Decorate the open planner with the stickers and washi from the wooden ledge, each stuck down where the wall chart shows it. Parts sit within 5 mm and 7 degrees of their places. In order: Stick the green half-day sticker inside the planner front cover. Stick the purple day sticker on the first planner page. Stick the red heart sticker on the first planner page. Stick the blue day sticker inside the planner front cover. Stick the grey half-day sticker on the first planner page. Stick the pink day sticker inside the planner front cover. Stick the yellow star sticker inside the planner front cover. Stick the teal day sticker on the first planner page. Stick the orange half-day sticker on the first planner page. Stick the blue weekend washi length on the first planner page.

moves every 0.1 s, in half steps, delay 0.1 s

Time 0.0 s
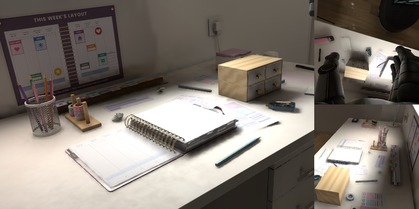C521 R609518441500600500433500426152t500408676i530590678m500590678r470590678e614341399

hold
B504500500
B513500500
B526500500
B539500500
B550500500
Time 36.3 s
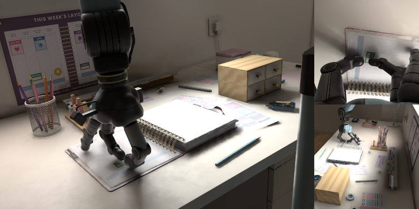C521 R475587396500600500434500575006t500483656i530617663m500512656r470618663e464417452

Rt500496502
hold
hold
R492500510504500502500
R484500520506500506500
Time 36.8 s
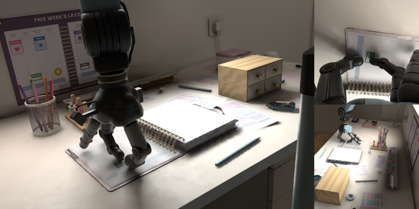C521 R474587397499600501434498575015t500480657i530625657m500518660r470625657e464417452

R480500525507500507500
R480502525506500506500
R488506515
R494510506
R500510500
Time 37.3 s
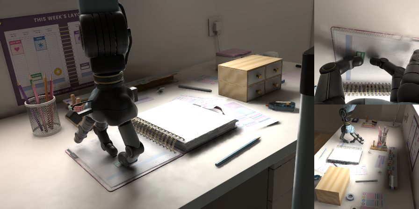C521 R471588401496600504434494575015t500480657i530625657m500518660r470625657e464418452

R500506500501500502500
Rt500499502
hold
hold
R512494516502498499500
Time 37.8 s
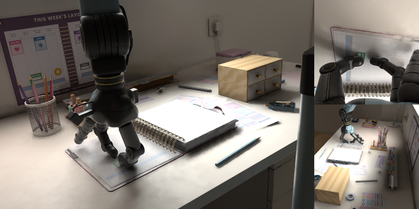C521 R471588401495600505434494575015t500480656i530625657m500518660r470625657e465418453

R525484536502496499500t500496503m500502500
R538470556500490500500t500494502m500505500e549456528
R542460573499484503500t500495500e558436532
R537458588500480500500t500497499e553428523
R527458594500478500500e545424514
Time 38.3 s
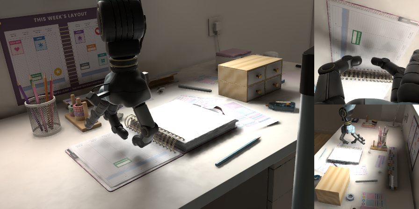C521 R479581416495600505426493567025t500475659i530625657m500523660r470625657e475405458

R514460600500478500500e534428505
R505464604500478500500e529432501
R493468604499478498500e522440498
R484472605499478498500
R471478604500478500500
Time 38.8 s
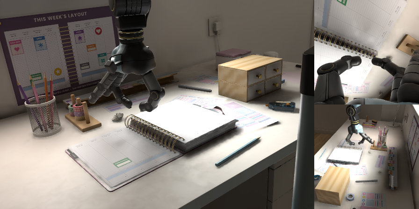C521 R479572443494600503414493550025t500474658i530625657m500523660r470625657e483388459

R462482600500480500500
R454486596502480499500
R446490594502478499500
R437496588500478500500
R430500583501478502500
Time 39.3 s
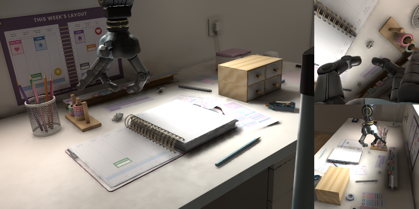C521 R466569468494600502405494532025t500474658i530625657m500523660r470625657e481385457

R421506574501478502500
R413512565500478500500
R408520554500478500500
R406526543501478502500
R408530528501480502500
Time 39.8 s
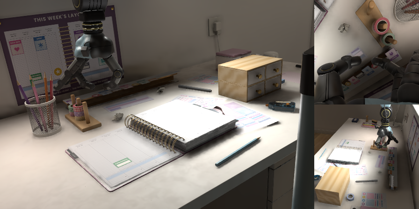C521 R444573485494600500401494511025t500474658i530625657m500523660r470625657e475395456

R417528515503482501500
R434524504503488501500
R452520500501492502500
R476510499
hold
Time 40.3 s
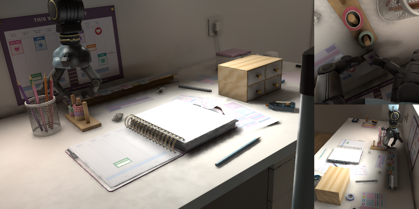C521 R428579486494600499400494501025t500474658i530625657m500523660r470625657e467404453

hold
hold
hold
R498510504
R496520505
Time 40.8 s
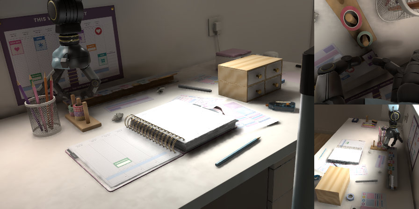C521 R428579487493600500400493501025t500474658i530625657m500523660r470625657e467405453

R497520502
R500514500
hold
R502504499
hold
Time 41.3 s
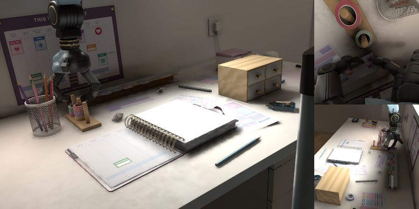C521 R428582487493600500400493501025t500474658i530625657m500523659r470625657e467408454

Rm500501501
Rt500503500m500500501
R500502500t500506500m500496501
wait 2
Rt500503500m500496501
Rt500503500m500496501
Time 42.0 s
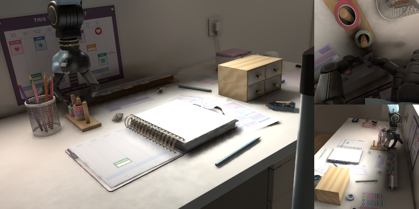C521 R427582487493600500400493501017t500479658i530625657m500520659r470625657e467408454

Rt500503500m500496501
Rt500501499i500499501m500499500
Rt500502498i500496503m500498500r500497503
Ri500495505r500495505
R499502498i500495504r500494505
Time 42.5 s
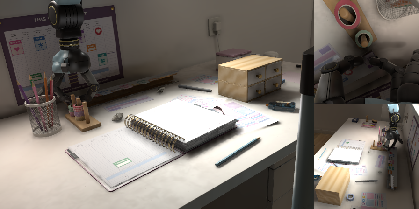C521 R428582487493600500400493501012t500480658i530622659m500516659r470624658e467408454

R497502499i500493506r500495504
hold
R497500499501500497500
R497500499500500493500t500503499i500500499r500502498
R497500499501500490500
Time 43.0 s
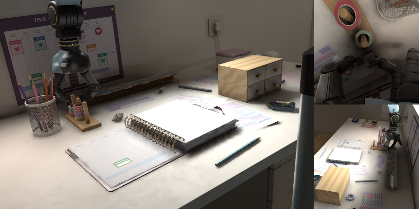C521 R427582487494600500400494501011t500480658i530615665m500515658r470614666e465408452

R497500499501500490500
hold
hold
R500498500i500505496m500499501r500505496
R500496500
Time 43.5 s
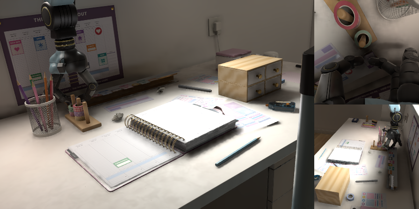C521 R427582487499600500400499501010t500481658i530611668m500515658r470612668e461408450

R500490500t500502499m500499500
R500484500t500502499
R500478500m500499500
R501476497t500500501i500510492m500501501r500510492
R500482500t500499501
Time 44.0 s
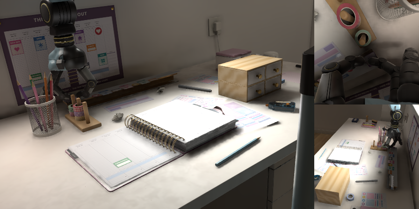C521 R427578487499600500400499501006t500484657i530612667m500513659r470612667e461404449

hold
hold
Ri500505496r500505496
Ri500505496r500505496
Ri500505496
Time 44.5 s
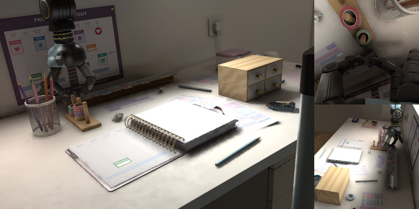C521 R427577487499600500400499501008t500483658i530622660m500514660r470623659e461403449

R506496501i500503497
R522484505r500502498
R546470506
R575460502
R592460491
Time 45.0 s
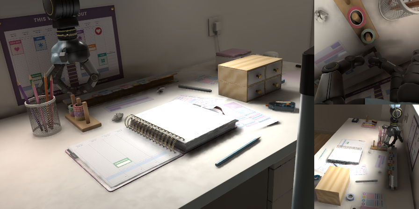C521 R434572488499600500400499501008t500483658i530625657m500514660r470623659e467396452

R602468478500498500500
R604480467
R602490456499498498500
R600496448
R597504440499498498500
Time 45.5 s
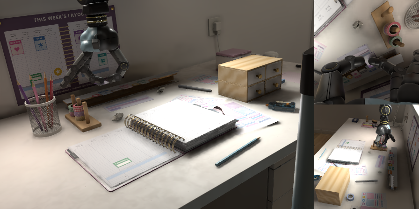C521 R460566480499600501400499500008t500483658i530625657m500514660r470623659e479384456

R592510436
R589518431499498498500
R583522426
R574526419499498498500
R566530418e497532507
